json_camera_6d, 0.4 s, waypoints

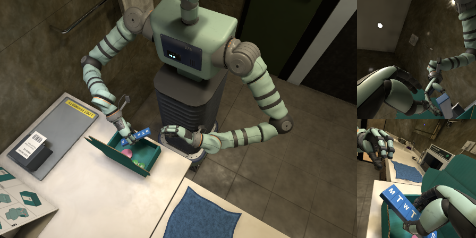R -188 77 891, 35 46 82, 29 77 -56, 27, tips 13 18 105, 17 57 105, 3 57 105. L -55 57 852, -92 9 38, 37 49 79, 25, tips 13 -21 105, 18 -58 105, 3 -59 105. Base. Camera 1757, -2 -49 -87
{"right": {"position": [-0.188, 0.077, 0.891], "rotation": [0.889, -0.436, -0.137, 0.294, 0.774, -0.561], "gripper": 0.027, "thumb": [0.013, 0.018, 0.105], "index": [0.017, 0.057, 0.105], "middle": [0.003, 0.057, 0.105]}, "left": {"position": [-0.055, 0.057, 0.852], "rotation": [0.111, -0.868, 0.484, 0.375, 0.488, 0.788], "gripper": 0.025, "thumb": [0.013, -0.021, 0.105], "index": [0.018, -0.058, 0.105], "middle": [0.003, -0.059, 0.105]}, "base": [0.000, 0.000, 0.000]}

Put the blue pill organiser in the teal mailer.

{"right": {"position": [-0.188, 0.085, 0.894], "rotation": [0.966, -0.164, -0.199, 0.049, 0.875, -0.482], "gripper": 0.012, "thumb": [0.014, 0.038, 0.100], "index": [0.017, 0.044, 0.101], "middle": [0.003, 0.051, 0.103]}, "left": {"position": [-0.008, 0.081, 0.821], "rotation": [0.071, -0.871, 0.487, 0.454, 0.463, 0.762], "gripper": 0.016, "thumb": [0.013, -0.024, 0.104], "index": [0.017, -0.056, 0.105], "middle": [0.004, -0.058, 0.105]}, "base": [0.000, 0.000, 0.000]}
